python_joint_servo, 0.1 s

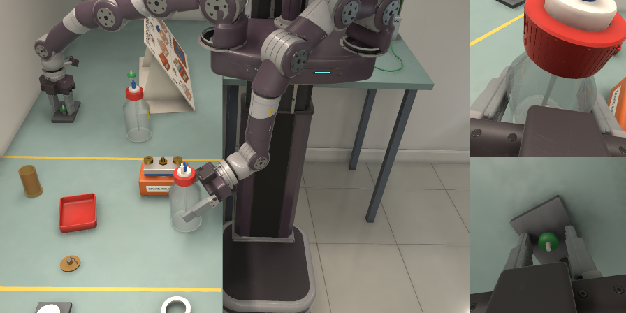R joints 105 94 5 29 0 52 -90, -80 -716 31, -1 1 -100, -25 -97 0, 44. L joints -51 78 29 65 -11 -60 2, 386 -282 71, 43 -82 -38, -88 -47 1, 84. Torso joints 906. Base. Camera 1201 -173 888, -78 2 -63, -1 100 4
right.servo_j([1.829, 1.644, 0.092, 0.502, -0.009, 0.907, -1.575])
right.gripper.move(0.044)
left.servo_j([-0.896, 1.365, 0.510, 1.136, -0.199, -1.055, 0.035])
left.gripper.move(0.084)
torso.move(0.906)
base.move(0.000, 0.000, 0.000)

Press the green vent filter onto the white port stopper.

right.servo_j([1.829, 1.648, 0.088, 0.498, -0.009, 0.910, -1.574])
left.servo_j([-0.896, 1.364, 0.510, 1.137, -0.198, -1.056, 0.034])
left.gripper.move(0.074)
